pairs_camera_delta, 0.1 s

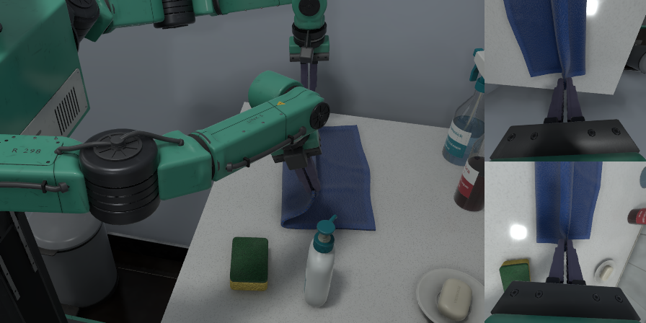R 127 42 968, 33 62 71, 94 -19 -28, 4. L 148 -148 1181, 8 73 68, -99 1 10, 5. Camera 778, 0 -75 -67

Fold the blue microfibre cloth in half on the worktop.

R: position x=+18 y=+6 z=+3 rotation rx=+0.7 ry=+1.9 rz=-2.1 grip=-4 | L: position x=+20 y=+5 z=+4 rotation rx=+0.5 ry=+0.9 rz=-0.9 grip=-5
